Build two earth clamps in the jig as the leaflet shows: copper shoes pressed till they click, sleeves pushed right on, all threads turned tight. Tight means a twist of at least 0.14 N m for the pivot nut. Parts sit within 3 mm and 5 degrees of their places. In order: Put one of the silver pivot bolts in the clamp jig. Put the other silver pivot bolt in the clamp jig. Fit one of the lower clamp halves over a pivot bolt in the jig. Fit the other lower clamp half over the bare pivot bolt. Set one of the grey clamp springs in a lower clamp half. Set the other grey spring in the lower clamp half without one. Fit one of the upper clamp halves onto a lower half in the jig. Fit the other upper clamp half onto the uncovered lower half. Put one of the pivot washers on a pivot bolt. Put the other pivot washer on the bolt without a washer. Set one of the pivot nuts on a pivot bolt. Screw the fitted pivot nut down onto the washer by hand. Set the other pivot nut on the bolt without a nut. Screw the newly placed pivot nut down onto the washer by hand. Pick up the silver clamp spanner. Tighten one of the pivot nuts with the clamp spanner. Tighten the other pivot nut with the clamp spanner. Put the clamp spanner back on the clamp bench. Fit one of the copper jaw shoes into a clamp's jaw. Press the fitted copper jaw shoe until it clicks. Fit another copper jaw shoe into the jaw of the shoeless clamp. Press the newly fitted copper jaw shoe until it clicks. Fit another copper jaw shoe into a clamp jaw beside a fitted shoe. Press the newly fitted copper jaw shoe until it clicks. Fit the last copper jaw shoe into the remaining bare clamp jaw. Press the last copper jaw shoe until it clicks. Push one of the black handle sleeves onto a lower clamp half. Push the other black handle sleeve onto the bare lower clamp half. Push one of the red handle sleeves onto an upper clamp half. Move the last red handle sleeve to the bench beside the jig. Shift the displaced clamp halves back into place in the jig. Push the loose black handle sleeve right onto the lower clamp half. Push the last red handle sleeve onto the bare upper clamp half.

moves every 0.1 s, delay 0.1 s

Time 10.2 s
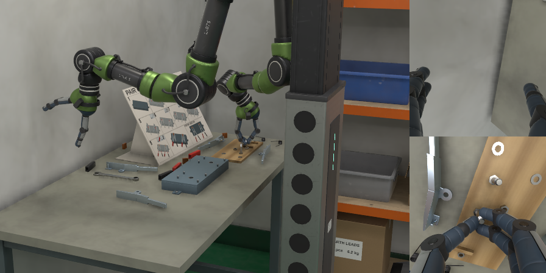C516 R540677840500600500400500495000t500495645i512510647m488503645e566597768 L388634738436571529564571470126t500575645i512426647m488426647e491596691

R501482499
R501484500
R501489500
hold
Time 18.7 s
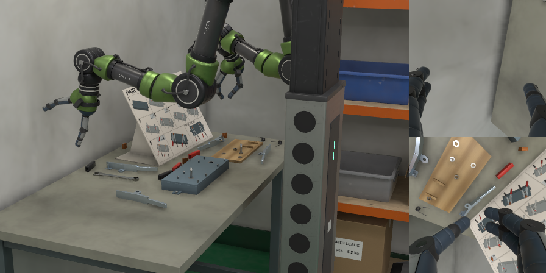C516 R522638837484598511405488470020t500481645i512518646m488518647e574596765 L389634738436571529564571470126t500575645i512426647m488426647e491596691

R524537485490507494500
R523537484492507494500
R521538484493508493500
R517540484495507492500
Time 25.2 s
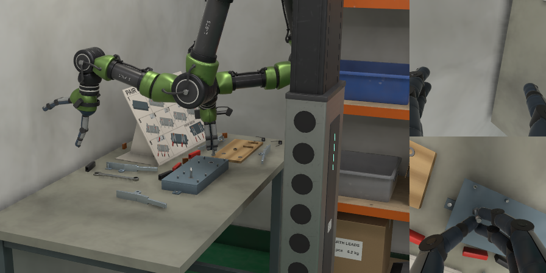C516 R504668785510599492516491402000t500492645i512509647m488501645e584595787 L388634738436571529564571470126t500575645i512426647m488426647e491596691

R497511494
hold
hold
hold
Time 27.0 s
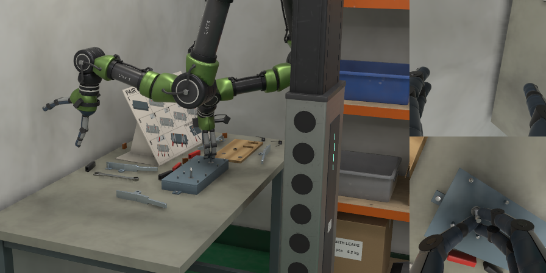C516 R503674784510599491521490403000t500492645i512508647m488501645e583595787 L388634738436571529564571470126t500575645i512426647m488426647e491596691

hold
Rt500505498i500490496
Rt500502500i500497499m500499500
Rt500499500i500501500m500501500
Rt500498500i500502500m500502500
Rt500497500i500503500m500504500
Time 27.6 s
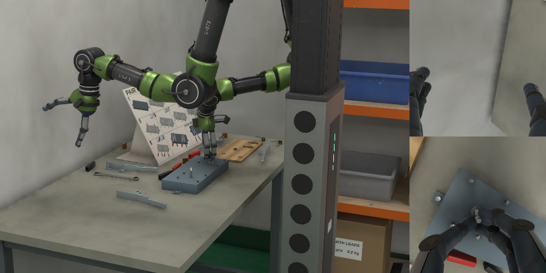C516 R503674784510599492521490403000t500491645i512510647m488502645e583595787 L388634738436571529564571470126t500575645i512426647m488426647e491596691

Rt500496500i500504500m500505500
Rt500490500i500509499m500512501
Rt500492500i500506499m500512501
Rm500510501
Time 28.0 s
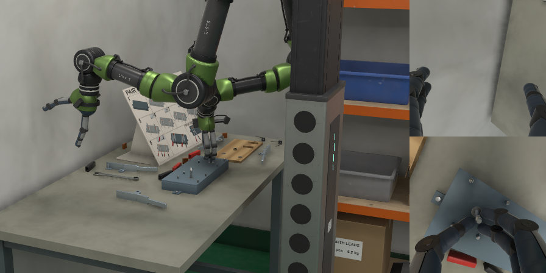C516 R503674784510599491521490403011t500484645i512516647m488510645e583595787 L388634738436571529564571470126t500575645i512426647m488426647e491596691

Ri500501500
R501498499m500503501
R501489500500501500500
R501479500501503500500
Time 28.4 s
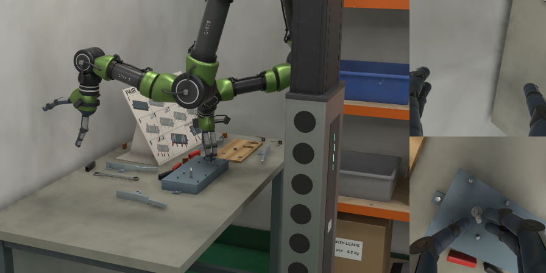C516 R503674784510599491521490403019t500481645i512518646m488517646e583595787 L388634738436571529564571470126t500575645i512426647m488426647e491596691

R504471503501512500500
R508471507502523500500t500499500i500501500m500501500
R513481513503538501500
R516494517504549502500
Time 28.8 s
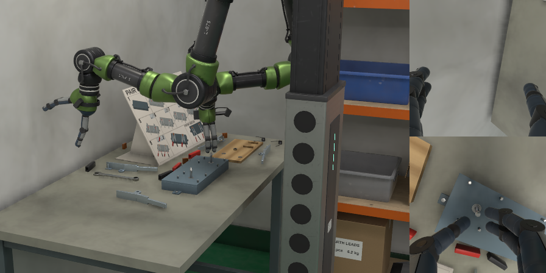C516 R504665785508599491505491401020t500481645i512518646m488518647e585595787 L388634738436571529564571470126t500575645i512426647m488426647e491596691

R517504520504556504500
R517509522503558505500
R516512523502559506500
R515514523501560506500
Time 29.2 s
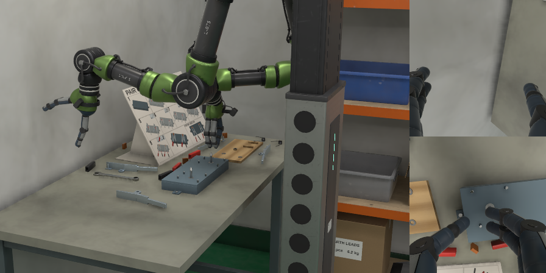C516 R510667793496600493437492423021t500480645i512519646m488519647e586594782 L388634738436571529564571470126t500575645i512426647m488426647e491596691

R514516523500561506500
R513516523499562505500
R512517523498563505500
R512516523496564504500
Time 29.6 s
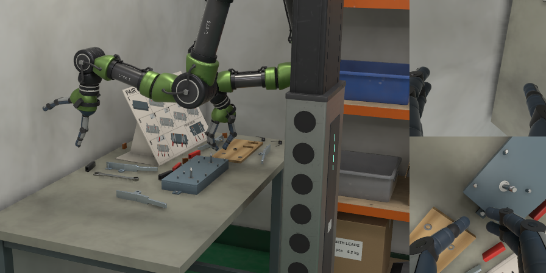C516 R514672801486599499402486485021t500480645i512519646m488519647e585594774 L388634738436571529564571470126t500575645i512426647m488426647e491596691

R512516522495564503500
R513514522494564502500
R514512521493564501500
R516509520491564500500
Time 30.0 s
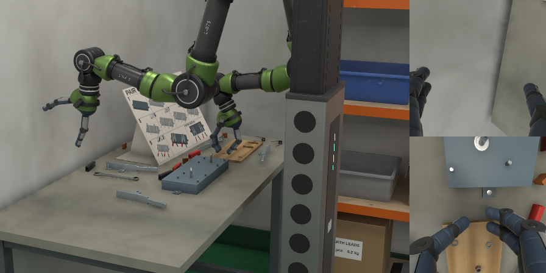C516 R518677808484599503414485549021t500480645i512519646m488519647e578595766 L388634738436571529564571470126t500575645i512426647m488426647e491596691

R518506518490564499500
R521503516490563498500
R523500513489562496500
R525497512489561495500
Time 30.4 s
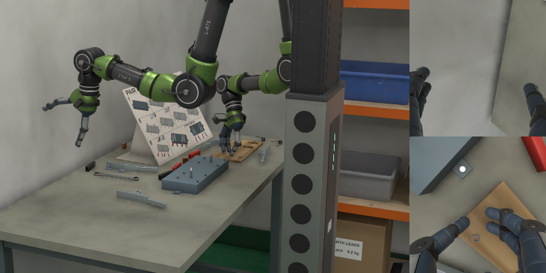C516 R524679814488599502472494596021t500480645i512519646m488519647e570595761 L388634738436571529564571470126t500575645i512426647m488426647e491596691

R527493509488560494500
R529490507489559494500
R530485503491557493500
R531482500493555491500
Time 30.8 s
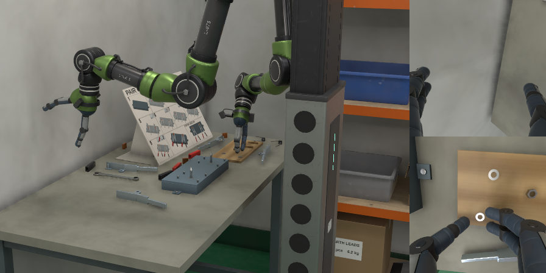C516 R533677817493600495542507591021t500480645i512519646m488519647e563595755 L388634738436571529564571470126t500575645i512426647m488426647e491596691

R531480497497554490500
R531479494500553489500
R530479493503553489500
R528482493505553489500
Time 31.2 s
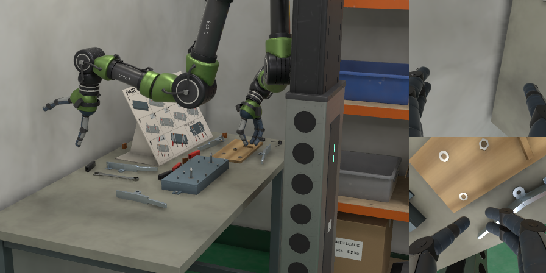C516 R544670816501600493588503547021t500480645i512519646m488519647e555590743 L388634738436571529564571470126t500575645i512426647m488426647e491596691

R525494495506550491500
R522507497507544492500
R516516498505531495500
R510519499504518496500
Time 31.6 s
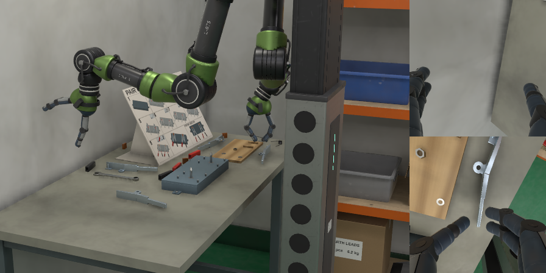C516 R552669814508600497599492492022t500480645i512519646m488519647e545585734 L388634738436571529564571470126t500575645i512426647m488426647e491596691

R505514499
hold
hold
hold
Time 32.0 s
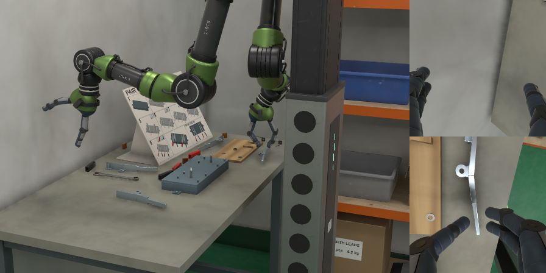C516 R553673814511599498598489481022t500480645i512519646m488519647e545584734 L388634738436571529564571470126t500575645i512426647m488426647e491596691

R501500500
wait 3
R501500501
hold
hold
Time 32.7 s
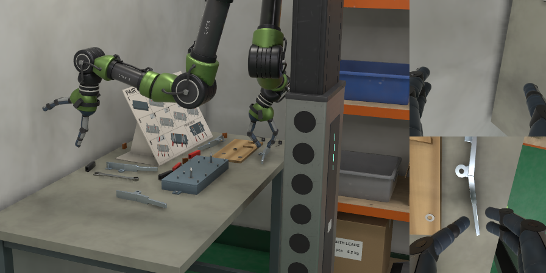C516 R553673814511599498598489481022t500480645i512519646m488519647e545585734 L388634738436571529564571470126t500575645i512426647m488426647e491596691

hold
R501506500
R501512501500500501500
R501518501
R501521501500499501500
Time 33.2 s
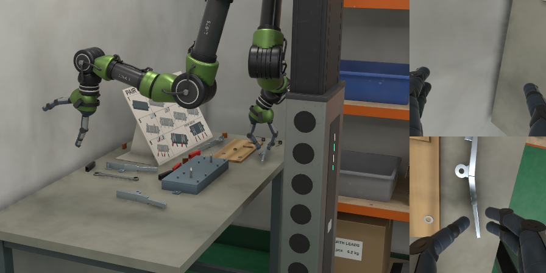C516 R553676814510599498598490481022t500480645i512519646m488519647e545585736 L388634738436571529564571470126t500575645i512426647m488426647e491596691

R501521500
R501519500
R501515500
R501510500
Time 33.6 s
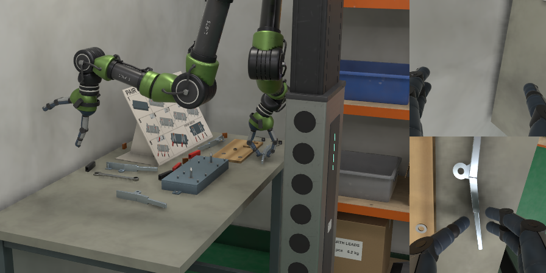C516 R553684814510600498598490482022t500480645i512519646m488519647e545587738 L388634738436571529564571470126t500575645i512426647m488426647e491596691

R501506500
hold
hold
Rt500504500i500496500m500496500
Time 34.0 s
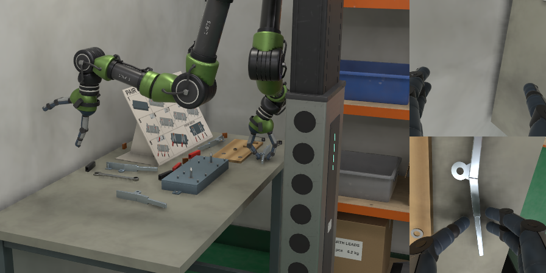C516 R553685814510600498598490482021t500480645i512519646m488519647e545587739 L388634738436571529564571470126t500575645i512426647m488426647e491596691

Ri500495500m500495500
Rt500504500m500495500
Rt500505500i500495500m500495500
Ri500495500m500495500
Rt500505500i500495500m500495500
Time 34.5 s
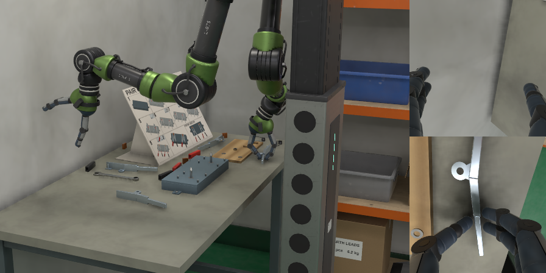C516 R553685814510600498598490482010t500486645i512513647m488513647e545587739 L388634738436571529564571470126t500575645i512426647m488426647e491596691

Rt500505500i500495500m500495500
Rt500499500i500495500m500494500
Rt500513494i500490496m500489495
Rt500526484i500480489m500480488
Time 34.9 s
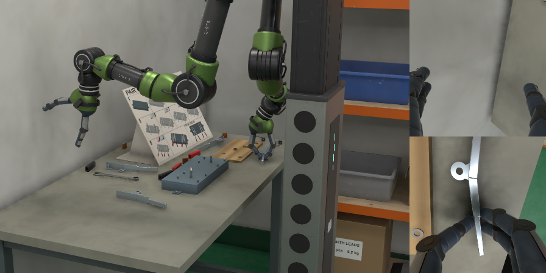C516 R553685814510600498598490482004t500487646i512509647m488508647e545587739 L388634738436571529564571470126t500575645i512426647m488426647e491596691

R501499500t500536475i500474484m500473483
R501496500t500534476
R501493500t500533478i500474484
R501488500i500473484
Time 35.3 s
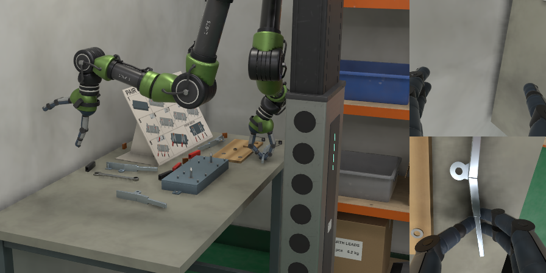C516 R553684814510600498598490482001t500490644i512508646m488508646e545587738 L388634738436571529564571470126t500575645i512426647m488426647e491596691

R501484500t500532479
R501482500
R501482500
hold
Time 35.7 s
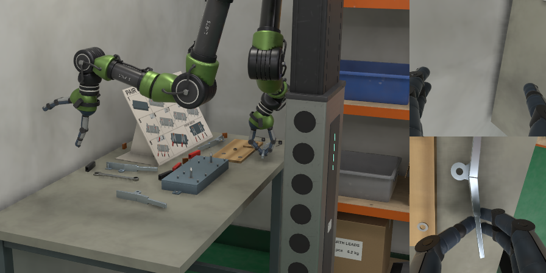C516 R553679814510600498598490482001t500490644i512509646m488508646e545586737 L388634738436571529564571470126t500575645i512426647m488426647e491596691

hold
hold
hold
R497488499497495501500
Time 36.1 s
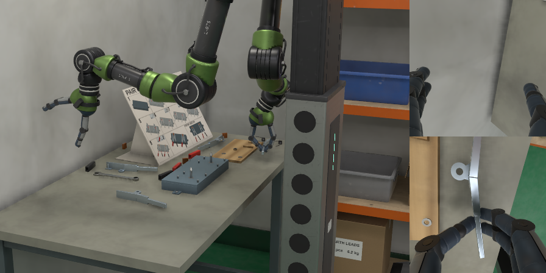C516 R553677814510600498598490482001t500490644i512509646m488508646e545586736 L388634738436571529564571470126t500575645i512426647m488426647e491596691

R493477499493489502500
R486466500486480502500
R481463502481473503500
R475470503477468501500
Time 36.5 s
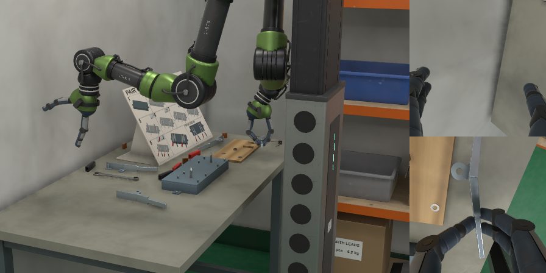C516 R548667814509598483599492507001t500490644i512509646m488508646e552589740 L388634738436571529564571470126t500575645i512426647m488426647e491596691

R471481502477466499500
R466491495481464495500
R463496488487462491500
R461498478494461489500
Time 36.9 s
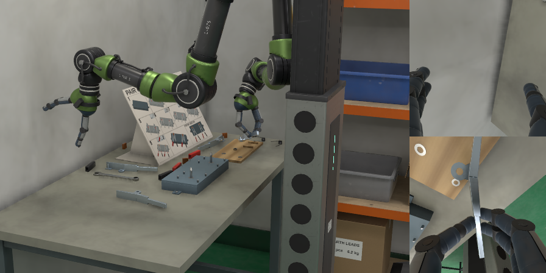C516 R539663813523593470589492544001t500490644i512509646m488508646e565595756 L388634738436571529564571470126t500575645i512426647m488426647e491596691

R463499470500461489500
R468501461506462495500
R474502456510463503500
R485501455511467514500
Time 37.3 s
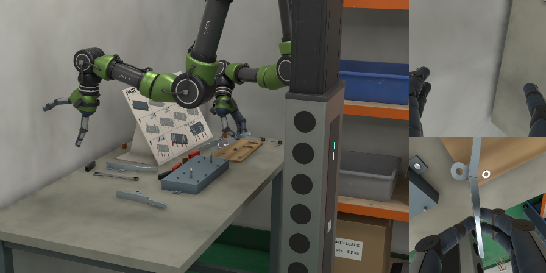C516 R526664800540591493556482581001t500490644i512508646m488508646e577595764 L388634738436571529564571470126t500575645i512426647m488426647e491596691

R495500457511472524500
R501499461510475530500t500531480i500472483m500472484
R501498465508475532500
R497498472506476525500
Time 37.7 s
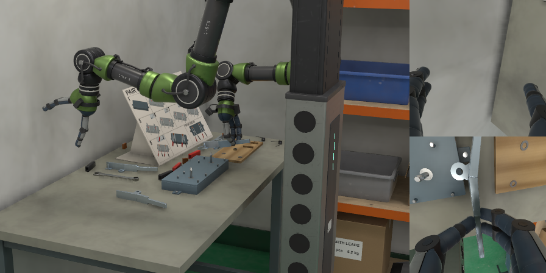C516 R525664789514599511536485592001t500490644i512508646m488508646e598587761 L389634738436571529564571470126t500575645i512426647m488426647e491596691

R494499479504479515500
R493504488502486507500
R496509494
R499509498
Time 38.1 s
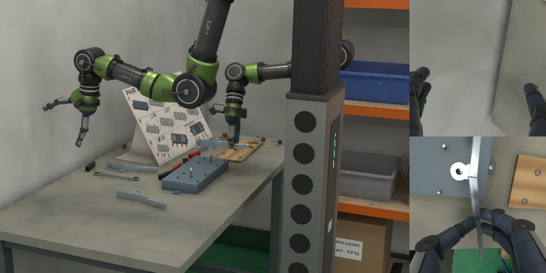C516 R522665784498599515520485597001t500490644i512508646m488508646e605584766 L388634738436571529564571470126t500575645i512426647m488426647e490596691

R500505499500499501500
hold
hold
hold
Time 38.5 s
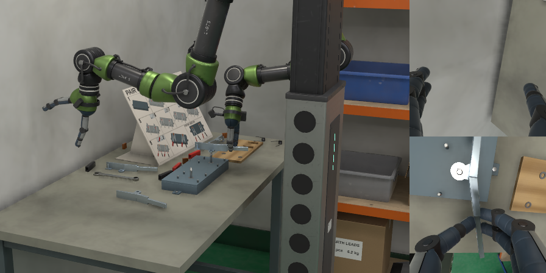C516 R522667784498599515519486597001t500490644i512508646m488508646e605584766 L389634738436571529564571470126t500575645i512426647m488426647e491596691

hold
hold
hold
R501499499
hold
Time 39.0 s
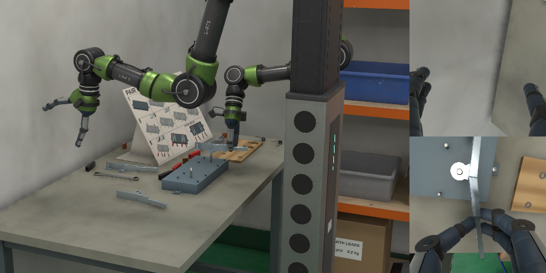C516 R522667784498599515519486597001t500490644i512508646m488508646e605584766 L388634738436571529564571470126t500575645i512426647m488426647e490596691

hold
R500500499500500501500
R500501499
R500502499
R501502499
R501502499t500531481i500471482
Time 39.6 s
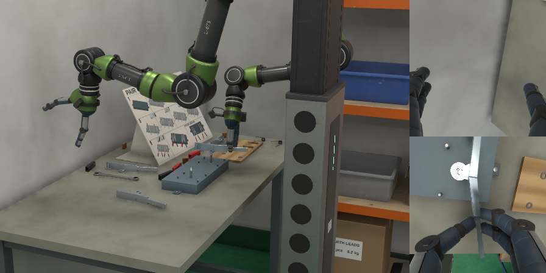C516 R522668784497599515519486597001t500490644i512508646m488508646e605584766 L388634738436571529564571470126t500575645i512426647m488426647e490596691

R501502499
R501503499
R502505500
R502506500
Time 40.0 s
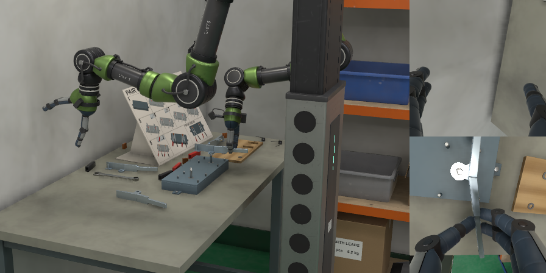C516 R522669784497599515519486597001t500490644i512508646m488508646e605585766 L388634738436571529564571470126t500575645i512426647m488426647e490596691

R502506500
R501506499
R501506499
hold
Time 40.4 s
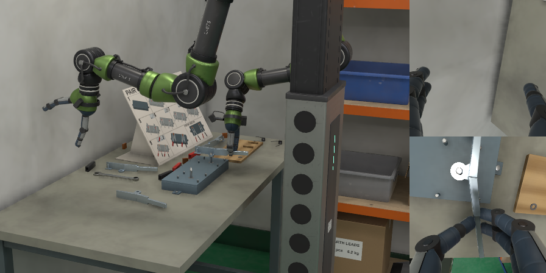C516 R522671784497599515519486597001t500490644i512508646m488508646e604585766 L388634738436571529564571470126t500575645i512426647m488426647e490596691

R501502500
hold
hold
hold
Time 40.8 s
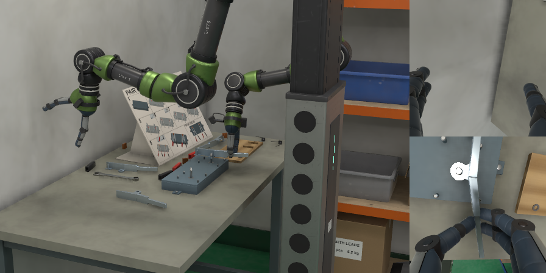C516 R522672784497599515519486597001t500490644i512508646m488508646e604585766 L388634738436571529564571470126t500575645i512426647m488426647e490596691

R500502499
R500504499
R500506499
R500506500
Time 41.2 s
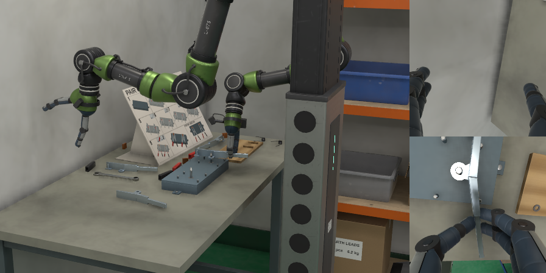C516 R522673784497599515519486597001t500490644i512508646m488508646e603585767 L388634738436571529564571470126t500575645i512426647m488426647e490596691

R500506500
R501505499
R501504499
R501503499t500524487i500477487m500478488
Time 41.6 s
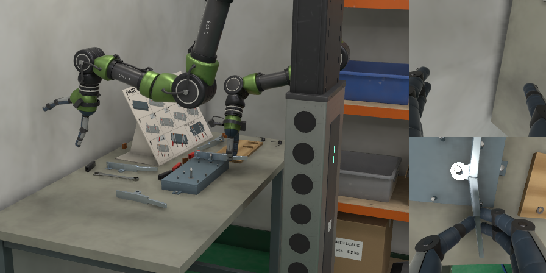C516 R522676784497599515519486597001t500490644i512508646m488508646e603586767 L388634738436571529564571470126t500575645i512426647m488426647e490596691

R501502500t500508497i500492497m500492497
Rt500499500i500501500m500501500
Rt500498500i500502500m500502500
Rt500497500i500503500m500503500
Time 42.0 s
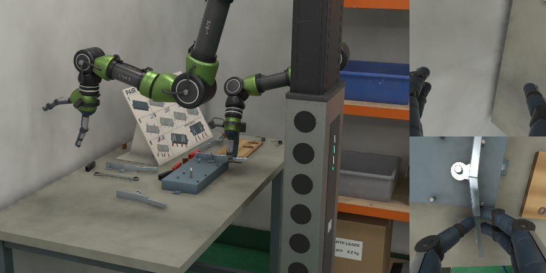C516 R522676784497599515519486597006t500487645i512511647m488510646e602586767 L388634738436571529564571470126t500575645i512426647m488426647e490596691

Rt500497500i500504500m500504500
Rt500492500i500508500m500509500
Rt500494501m500507500
Rt500496501
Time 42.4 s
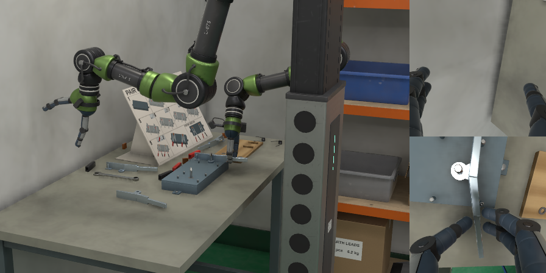C516 R522677784497599515519486597019t500481645i512517647m488517646e602586767 L388634738436571529564571470126t500575645i512426647m488426647e490596691

hold
R501498499
R500491499
R498481500
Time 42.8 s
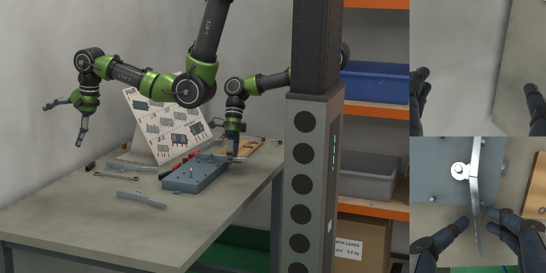C516 R522675784497599515519486597022t500480646i512519647m488519646e603586767 L388634738436571529564571470126t500575645i512426647m488426647e490596691

R487468500
R473461500
R454466500499500499500
R441478500
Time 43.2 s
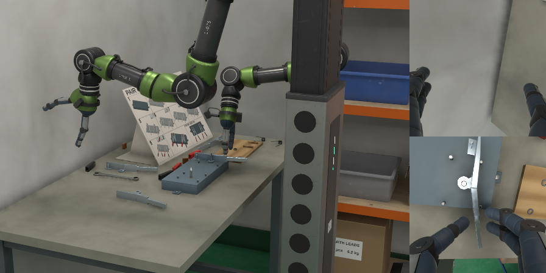C516 R511664784497599515519486597022t500480646i512519647m488519646e600588770 L389634738436571529564571470126t500575645i512426647m488426647e490596691

R432490500498500499500
R429496499498499499500
R429498499498499498500
R429498499
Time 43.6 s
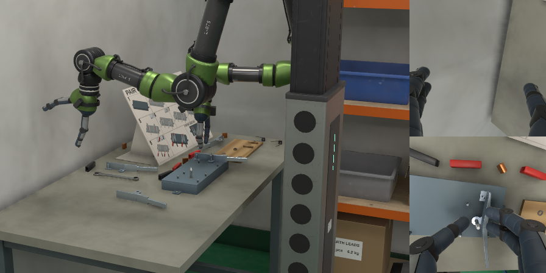C516 R487662784499599513518488598022t500480646i512519647m488519646e579596778 L388634738436571529564571470126t500575645i512426647m488426647e490596691

R429499499499500499500
R429499499499500499500
R429501500
R430505500498500499500
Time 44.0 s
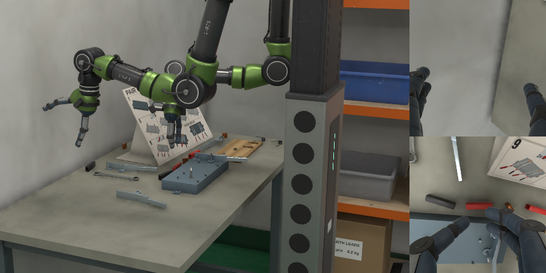C516 R466663785501599512518488598022t500480646i512519647m488519646e554599783 L388634738436571529564571470126t500575645i512426647m488426647e491596691

R436515500
R446524500
R464527500
R480523500
